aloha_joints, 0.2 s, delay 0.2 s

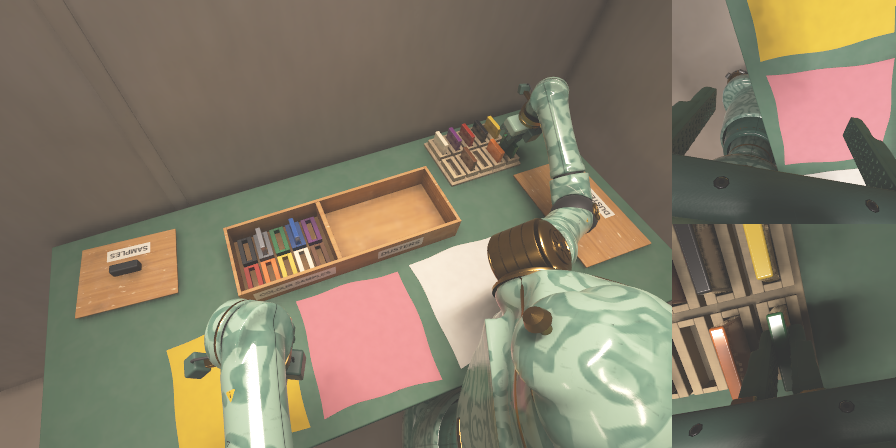R joints 143 146 -79 83 96 -127 35, -32 -752 53, 10 -22 -97, -91 -42 1, 12. L joints 133 4 -102 81 156 -105 105, 474 -32 256, 0 0 -100, 0 -100 0, 110. Torso joints 247. Base. Camera 356 78 870, 8 -54 -84, -99 -9 -4
[2.329, 0.072, -1.779, 1.408, 2.723, -1.839, 1.841, 1.00, 2.492, 2.552, -1.383, 1.448, 1.671, -2.217, 0.605, 0.11, 0.247, 0.000, 0.000, 0.000]

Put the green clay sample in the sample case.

[2.326, 0.073, -1.780, 1.408, 2.720, -1.837, 1.840, 1.00, 2.371, 2.508, -1.311, 1.465, 1.834, -2.316, 0.728, 0.08, 0.248, 0.000, 0.000, 0.000]
